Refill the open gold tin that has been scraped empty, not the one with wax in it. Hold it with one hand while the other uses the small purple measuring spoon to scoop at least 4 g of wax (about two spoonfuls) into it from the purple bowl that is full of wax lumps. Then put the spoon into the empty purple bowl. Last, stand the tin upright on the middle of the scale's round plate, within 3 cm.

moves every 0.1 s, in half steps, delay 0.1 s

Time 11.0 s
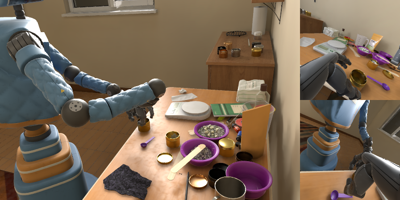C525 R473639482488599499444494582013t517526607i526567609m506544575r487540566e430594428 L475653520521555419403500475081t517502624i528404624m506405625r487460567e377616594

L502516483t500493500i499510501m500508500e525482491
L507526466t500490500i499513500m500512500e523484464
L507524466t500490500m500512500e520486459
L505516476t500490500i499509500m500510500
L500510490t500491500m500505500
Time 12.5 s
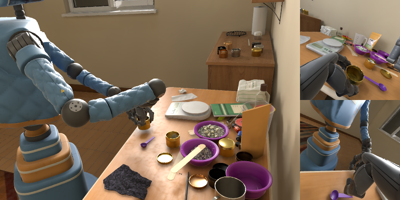C525 R473639482488599499444494582013t517526607i526567609m506544575r487540566e430594428 L477653513521555419403500475052t516490623i527420625m506421624r487460561e382612590

R515506511500486500500 L504424507500508500500
R533514521502472500500 L510432516500516500500
R548522533502460500500e566486580 L516446525500524500500r500499498e563414564
R550534534502458498500e569472583 L516462527500524500500e565402555
R542542526502464498500e555478584 L514474526500520500500
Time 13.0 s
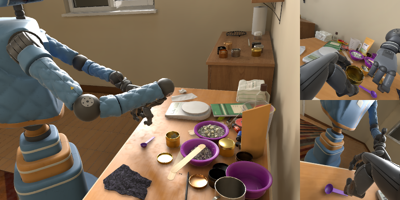C525 R481643487488599498426493567013t517526607i526567609m506544575r487540566e442593444 L480633516510556417401500488052t517490623i527420625m506422624r487458557e394596605

R524552515500478498500e531494569 L508486519
R508558507500490498500 L504492509500504500500e515472505
R500548502 Le506492499
R498532500
R498516500
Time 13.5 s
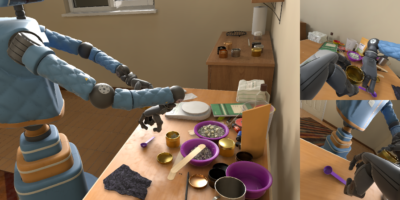C525 R486655490489599497417493555013t517526607i526567609m506544575r487540566e446593455 L482631520504556417400500495052t517490623i527420625m506422624r487458557e398588607

R496508501
hold
L496500501
hold
hold
hold
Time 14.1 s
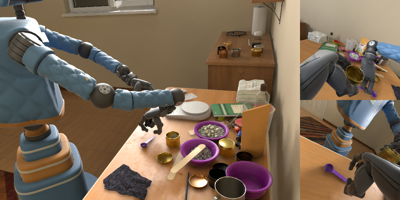C525 R487657490490599497417493555013t517526607i526567609m506544575r487540566e446594456 L482631519504556417400500495052t517490623i527420625m506422624r487458557e398588607

R496504501
R496510501
R496512501
R498510500
R498510500
R498512502
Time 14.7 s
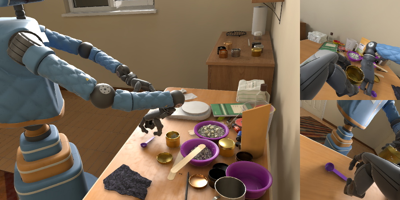C525 R486660490490599497417493555013t517526607i526567609m506544575r487540566e446594457 L482631520504556417400500495052t517490623i527420625m506422624r487458557e398588607

R497512503
R496510501
R496512499
R498512500
R498512500
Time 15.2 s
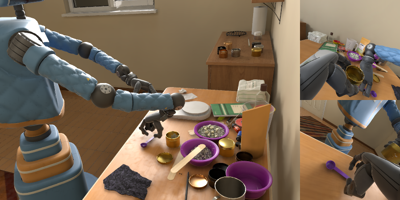C525 R486663490490599497417493555013t517526607i526567609m506544575r487540566e446595459 L482631520504556417400500495052t517490623i527420625m506422624r487458557e398588607

R498510500
R496510501
R496510501
R496512501
R498512500
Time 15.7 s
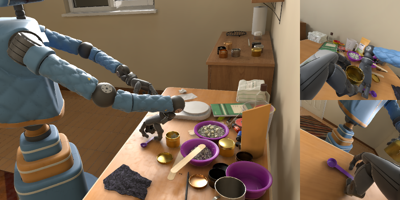C525 R486666490490599497417493555013t517526607i526567609m506544575r487540566e447595461 L482631520504556417400500495052t517490623i527420625m506422624r487458557e398588607

R496500501
hold
Rt499499502
hold
hold
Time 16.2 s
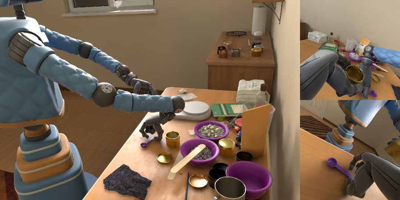C525 R486666490490599497417493555012t518527607i526567609m506544575r487540566e447595461 L482631519504556417400500495052t517490623i527420625m506422624r487458557e398588607

Rt499498501
R498502500t499502500i500498500
Rt500504500i500496500
Ri500496500
R496500501t500503500i500496500
Ri500496500
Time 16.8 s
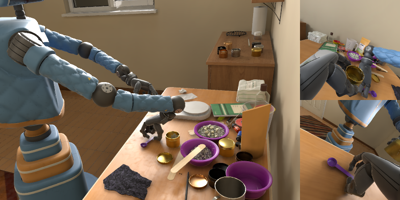C525 R487666490490599497417493555007t518530607i525563609m506544575r487540566e447595461 L482631520504556417400500495052t517490623i527420625m506422624r487458557e398588607

Rt500502500i500496500
Ri500496500
Rt500502500i500495500
Rt500503500i500496500
Rt500504500i500495500
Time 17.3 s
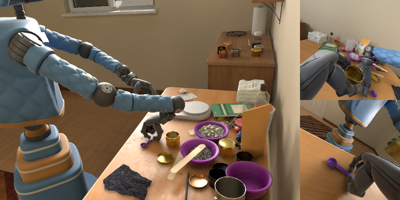C525 R486666490490599497417493555002t518532608i525557609m506544575r487540566e447595461 L482631520504556417400500495052t517490623i527420625m506422624r487458557e398588607

Rt500501499i500499499
R498502500t500503498i500497498m500500498r500500498
Rm500500497r500500497
Rt501505498i500496498
R496502501i500496499m500500497r500500497 Lt502486499m500505500r500499500
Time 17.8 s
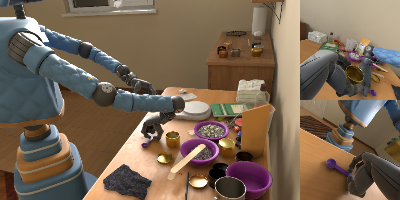C525 R487666490490599497417493555001t517533607i525556608m506544573r487540564e447595462 L482631520504556417400500495052t517490623i527420625m506422624r487458557e398588607

hold
hold
hold
hold
R496504501
hold
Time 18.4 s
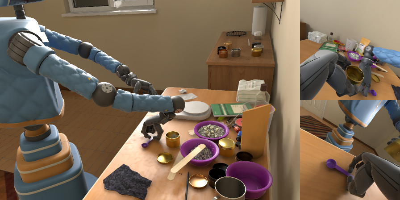C525 R486666490490599497417493555000t517533607i525556609m506544570r487540562e447595461 L482631520504556417400500495052t517490624i527420625m506421625r486457557e398588607

Rm500500499r500501499
hold
hold
R496500501
R496496501
R498488500
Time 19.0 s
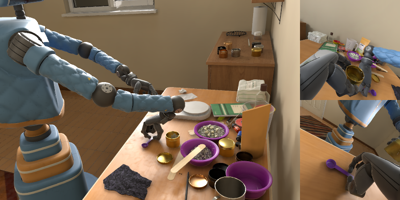C525 R486666490490599497417493555000t517533607i525556609m506544569r487541561e447595461 L482631519504556417400500495052t517490624i527420625m506421625r486457557e398588607

R498478500
R496464501t501504499i500494497m500500499r500500499
R496452501
R498440498t501505499i500493496m500500497r500501498
R502432500500504500500t501507498i500492495r500501498 L496500501
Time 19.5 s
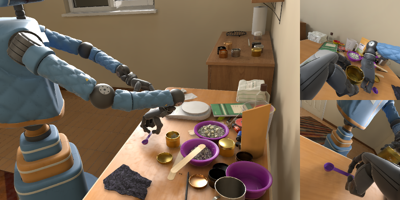C525 R486656490490599497417493555000t518534607i525556610m506544569r487541560e446594456 L482631519504556417400500495052t517490624i527420625m506421625r486457557e398588607

R515434495502516502500 L498498500
R530440489504530499500t501508497i499491494m500501498r500501498 L500498500
R549450481504546499500 L504496499
R562456472506560499500 L506494499500498500500e503498493
R567460467506570499500m500500498r500500499 L506494501e500504492
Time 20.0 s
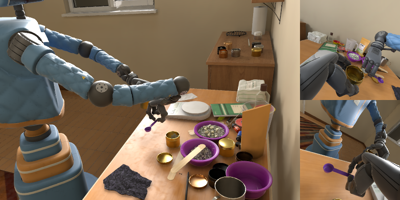C525 R498639486490599504440491580000t517534607i525556610m506545565r486543557e448587449 L484630519504556417400500495052t517490624i527420625m506421625r486457557e399587606

R566464463505572497500 L504494501e500502492
R561468460505572495500 L506492499500498498500e504494491
R554472458505572495500 L510492498e508488490
R550480456503574493500 L514488499500498500500e512484487
R544490458503574493500 L516488499500496500500e511482485
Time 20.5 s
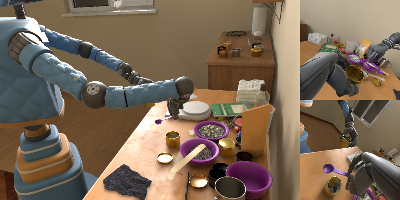C525 R515630475499599512505488599000t517534607i525556610m506545563r486543557e442586436 L487628519506556417400500493052t517490624i527420625m506421625r486457557e400586604

R538494459503572493500 L518486498e510482481
R532496460500570492500 L518486498500496500500
R525498464500566492500e460492447 L516486499
R518498471501560494500 L514488499
R510498481499542496500 L510492500500498500500
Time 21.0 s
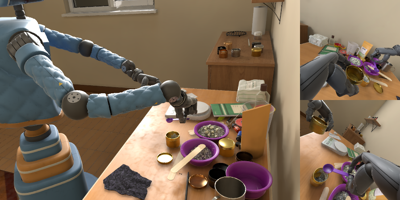C525 R524629465511599509559486580000t517534607i525556610m506545563r486543557e433586424 L493624518508556417400500491052t517490624i527420625m506421625r486457557e402583600

R506498490499526496500 L504496501
R501500496500514498500 L500498500
L498498500
hold
R498500500
Lt500487499i500508499m500506498
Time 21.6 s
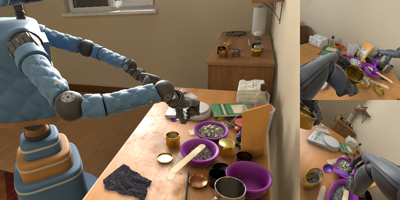C525 R526629462514599507572485568000t517534607i525556610m506545563r486543557e429584420 L494623518508556417401499490052t517490624i527420625m506421625r486457557e403582598

R496500501
hold
Ri499490493 L496498501
Re504504501 Le505498505
R498498500e505508497 Le509500512
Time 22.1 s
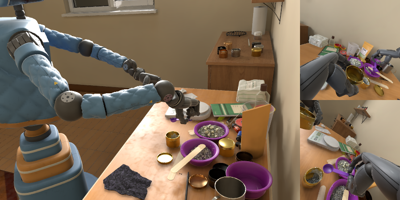C525 R526629462514599507572485568000t517534607i525556610m506545563r486543557e429584420 L494623518508556417401500490052t516490623i527420625m506422624r486457557e403582598

Re505510495 Le510506516
Re505510495 L496496501e510510518
Re505512493 Le511516520
R496498501e507514492 Le511520520
Rt503507497e507516492 Lt502486499e512526520
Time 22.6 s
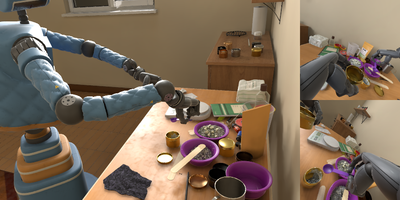C525 R526629462515599507572485568000t517534607i525556610m506545563r486543557e430586418 L495623518508556417401500490052t516490623i527420625m506422624r486457557e405585602

Re507518492 Le513528522
Re507518492 Le515528521
Re507516492 Le516528519
Re508516492 Le516528517
Re507516494 Le518526517
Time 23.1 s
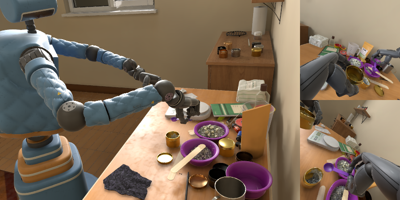C525 R526629462515599507572485568000t517534608i525555610m506545563r486543557e431590414 L494623518508556417401500490052t517490624i527420625m506422624r486457557e408594609

Re507516494 Le518526515
R496500499e507514494 Le518526515
Re507514494 Le519524514
Re507512496 Le519522510
R496500501e505508497 Le516518507
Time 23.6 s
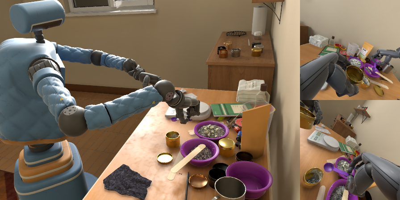C525 R526629462514599507572485568000t517534608i525555610m506545563r486543557e432593412 L494623518508556417401500490052t517490624i527420625m506422624r486457557e413602613

Re506504499 L496500499e513514505
R494502499e504504499 Le511512504
L498504500
Re502506500 Le506504501
hold
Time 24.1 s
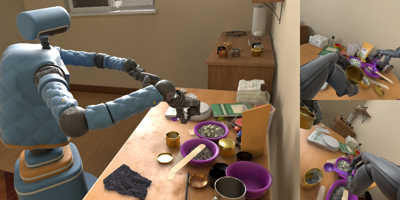C525 R526629462514599507572485568000t517534608i525555610m506545563r486543557e433593411 L494623518508556417401500490052t517490624i527420625m506422624r486457557e416607615

L496504501
hold
hold
hold
R505500497497504495500 L504500501
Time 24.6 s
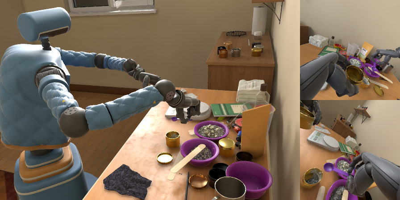C525 R526629462514599507572485568000t517534608i525555610m506545563r486543557e433593411 L494623518508556417401500490052t517490624i527420625m506422624r486457557e416608616

R519498494489510488500 L510496500500498500500e508478492
R541496491482516481500 L522492499500494498500e512464487
R559494491474522473500 L533490501500492498500e514456481
R577492496467528468500 L539488500500492500500e514456472
R583490496462530467500 L541484499500492500500e513466464
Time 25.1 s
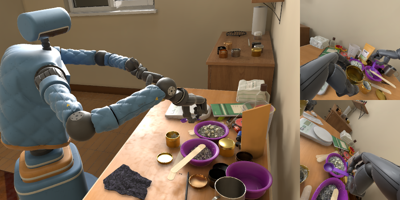C525 R536628460527596492577483561000t517534608i525555610m506545563r486543557e437600414 L500622518511555418401500487052t517490624i527420625m506422624r486457557e418602613

R586492500458530468500 L543484501500492500500e510476461
R583496505459530470500 L541486499500492498500e509482457
R571512507464526477500 L534488499500492498500
R553528507471518482500 L525490501500494500500
R528544506481510490500 L513494501500496500500
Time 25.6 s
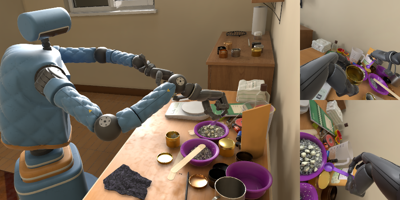C525 R560627458542576451587481545000t517534608i525555610m506545563r486543557e453613433 L512617518517555418402500480052t517490624i527420625m506422624r486457557e421595604

R508550508490506494500 L504498501
R496544509
R492534510 L496500499
R492524510
R490520512
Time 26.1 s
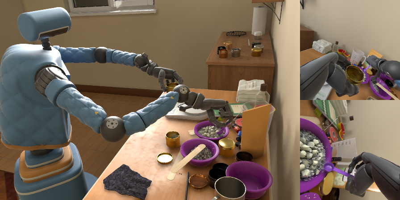C525 R563638461543569442588480542000t517534608i525555610m506545563r486543557e454620439 L515617517518555419402500478052t517490624i527420625m506422624r486457557e421595601

R491512514
R489508517
R490506519
R489504517502500502500
R490504512510500506500
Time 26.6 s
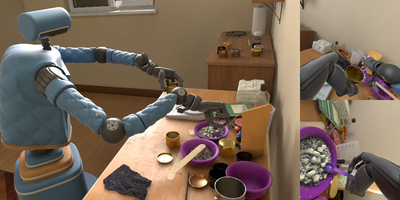C525 R561640464543569442588480542000t517534608i525555610m506545563r486543557e454622440 L515617517518555419402500478052t517490624i527420625m506422624r486457557e421595601

R493506508519500510500
R497510503530498514500t502507498i499489492
R499516496538498516500
R500516492541500518500
R502516491543500519500
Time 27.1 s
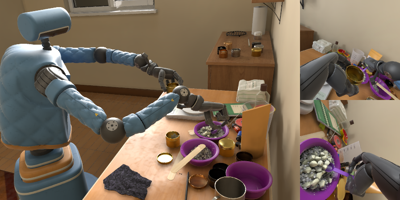C525 R560644466536584459590481539000t517533608i525555609m506545563r486543557e454621440 L515617517518555419402500478052t517490624i527420625m506422624r486457557e421595601

R502516491543500519500t502507497i500494496
R500516492543498519500t502509495i500498500m500500501r500500501
R501510494541498518500t501509495i500502505 Li500508499m499505499
R501506494538500516500
R499498496532500514500
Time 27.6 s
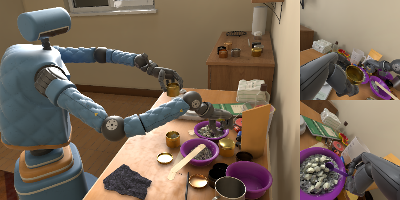C525 R561648465519598497593483532000t517533610i524547602m506545564r486543557e455619441 L515617517519555419402500478052t517490624i527420625m506422624r486457557e421595601

R499490496523500511500i500499501m500500502r500499501
R498488498514500507500t501505498i500497499
R496492501507500503500t501505498i500496499m500500501
R496498501502500502500t501506497i500496498
Rt501507497i499495498m500500499r500501499
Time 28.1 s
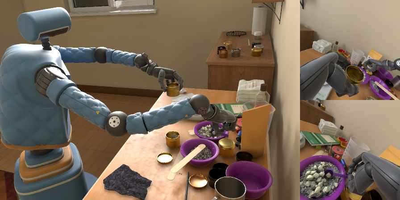C525 R561647465510598516595486529000t517538607i524549607m506545566r487542558e458617444 L515617517518555419402500478052t517490624i527420625m506422624r486457557e421595601

Ri499494497m500500498
Rt501504498i500497499m500500497r500501498
Rt501502499i500499500m500500499r500500499
Rm500500502r500499501
Rt501502499i500500499m500499504r500499503
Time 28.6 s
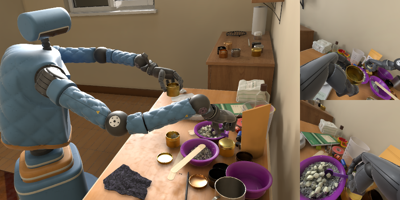C525 R561647465509598517595486529000t517539607i524549608m506545563r486543557e458616444 L515617517518555419402500478052t517490624i527420625m506422624r486457557e421595601

Ri500500499r500499503
Rm500500503
Ri500499500r500500502
Rm500500501r500500501
hold
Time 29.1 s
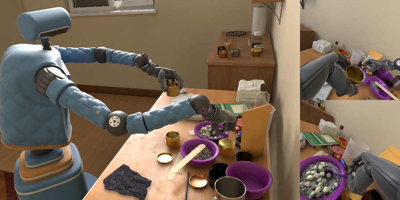C525 R561647465509598516595486529000t517538607i524550607m506544568r487541560e458616444 L515617517518555419402500478052t517490624i527420625m506422624r486457557e421595601

hold
hold
hold
hold
hold
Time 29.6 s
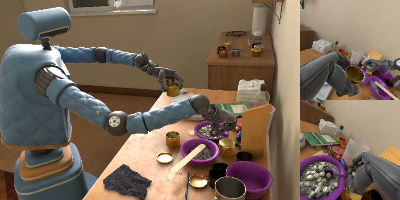C525 R561647465509598516595486529000t517538607i524550608m506544568r487542561e458616444 L515617517518555419402500478052t517490624i527420625m506422624r486457557e421595601

hold
hold
hold
R496498501
R496490501
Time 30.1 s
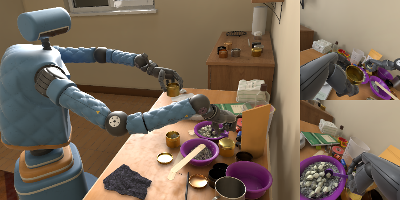C525 R561647465509598516595486529000t517538607i524550608m506544568r487542561e458616444 L515617517518555419402500478052t517490624i527420625m506422624r486457557e421595601

R498480500498498500500
R504476501480490500500
R508478500463480500500
R505486503461478500500
R498494502467482501500
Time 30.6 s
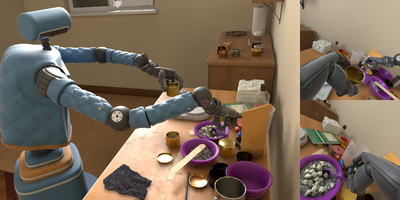C525 R563642465508600503592491538000t517538607i524550608m506544568r487542561e462612447 L515617517519555419402500478052t517490624i527420625m506422624r486457557e421595601

R497498503480490500500
hold
hold
hold
hold
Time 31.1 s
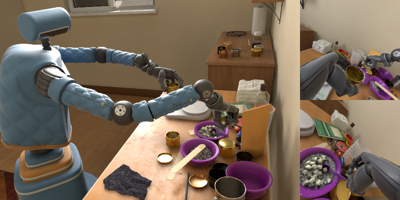C525 R563642464508599488588499547000t517538607i524550608m506544568r487542561e464609449 L515617517518555419402500478052t517490624i527420625m506422624r486457557e421595601

hold
R495500503
hold
hold
hold
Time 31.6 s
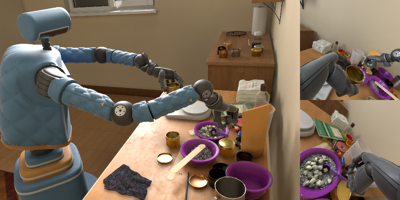C525 R563642465508599488588498547000t517538607i524550608m506544568r487542561e464609449 L515617517518555419402500478052t517490624i527420625m506422624r486457557e421595601

hold
hold
Rt501502499i500500501
Rt500498503i500503504m500499505
Rt499485512i502523516m500502523r500499501
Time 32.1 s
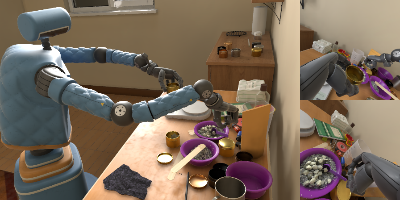C525 R563642464508599488588498547000t517538607i524550608m506544568r487542561e464609449 L515617517518555419402500478052t517490624i527420625m506422624r486457557e421595601

Rt496466516i503541518m500521546r500499503
Rt500455512i504550510m500552550r500499505
Rt502465504m500560533r500499505
Rt503478498i502515497r500500503
Ri501506498m500520500
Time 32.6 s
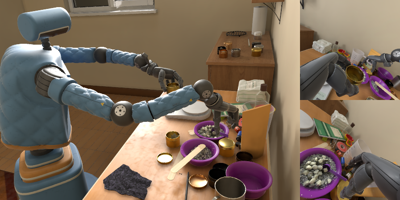C525 R563642464508599488588498547089t516493624i529603625m506594625r487540566e464609449 L515617517518555419402500478052t517490624i527420625m506422624r486457557e421595601

Rm500508500
hold
Rm500502500
hold
Rt500504502i499491502m500495500
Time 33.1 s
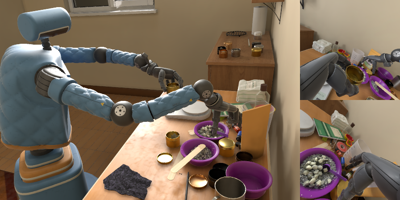C525 R563642464508599488588498547096t517487622i529606623m506607625r487540566e464609449 L515617517518555419402500478052t517490624i527420625m506422624r486457557e421595601

Rt500510502i499485502m500489500
Rt500511502i499485501m500488500
Rt500511501i499490500m500489500
Rt500511500i499491500m500488500
Rt500509500i499490500m500488500
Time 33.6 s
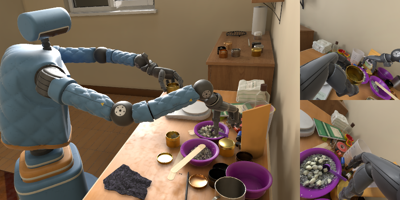C525 R563642464508599488588498547078t517498624i528590625m506595625r487540566e464609449 L515617517518555419402500478052t517490624i527420625m506422624r486457557e421595601

Rt500510500i499490500m500488500
Rt500510500i499490500m500488500
Rt500509500i499488500m500488500
Rt500509500i499487500m500488500
Rt500509500i499493500m500487500
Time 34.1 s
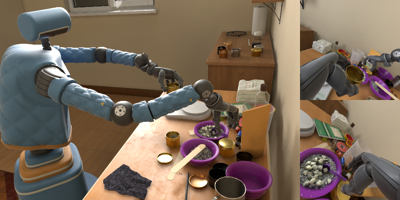C525 R563642464508599488588498547046t517513624i526575625m506576625r487540566e464609449 L515617517518555419402500478052t517490624i527420625m506422624r486457557e421595601

Rt500510500i499493500m500494500
Rt500511499i500496499m500495499
Rt500502499i500495499m500498499
Rt500505499i500495499m500495499r500500498
Rt500503500i500501500m500499500r500500501
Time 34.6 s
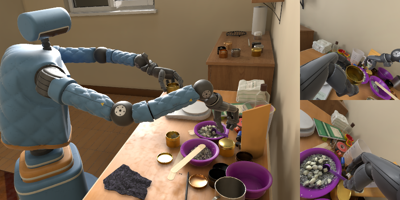C525 R563642464508599488588498547022t517526623i525564625m506565624r487540566e464609449 L515617517518555419402500478052t517490624i527420625m506422624r486457557e421595601

Rt500503500i500499500r500500501
Rt500500501i500502500r500500501
Rt500501500m500500501
Rm500501500
hold
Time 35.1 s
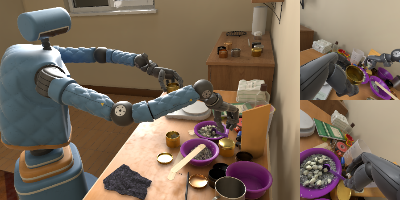C525 R563642464508599488588498547019t517528624i525563624m506564625r487540567e464609449 L515617517518555419402500478052t517490624i527420625m506422624r486457557e421595601

hold
hold
hold
R496500499
hold
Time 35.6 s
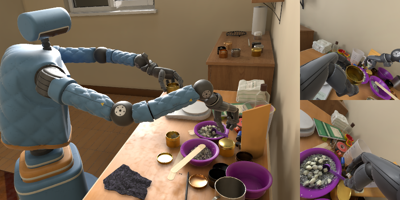C525 R563642464508599488588498547019t517529623i525564624m506564624r487540567e464609449 L515617517518555419402500478052t517490624i527420625m506422624r486457557e421595601

hold
R496498501
hold
hold
hold
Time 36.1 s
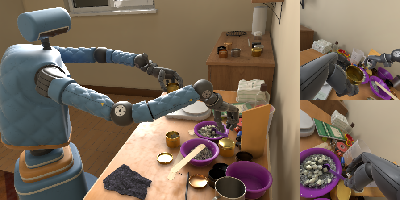C525 R563642464508599488588498547019t517529623i525564624m506564624r487540567e464609449 L515617517518555419402500478052t517490624i527420625m506422624r486457557e421595601

hold
hold
hold
hold
hold
